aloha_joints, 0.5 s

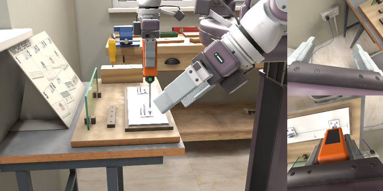R joints -42 17 37 89 -1 37 43, 348 71 999, 0 0 -100, 1 100 0, 46. L joints 68 33 14 115 75 48 5, 342 452 1016, 67 -25 -69, -55 -80 -24, 94. Torso joints 778. Base. Camera 435 901 1190, -8 -94 -34, -100 9 -1
[1.182, 0.574, 0.237, 2.014, 1.310, 0.840, 0.088, 1.00, -0.735, 0.292, 0.653, 1.551, -0.009, 0.643, 0.748, 0.49, 0.778, 0.000, 0.000, 0.000]

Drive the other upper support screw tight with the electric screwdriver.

[1.182, 0.574, 0.237, 2.014, 1.310, 0.840, 0.087, 1.00, -0.741, 0.303, 0.647, 1.538, 0.004, 0.646, 0.757, 0.39, 0.778, 0.000, 0.000, 0.000]
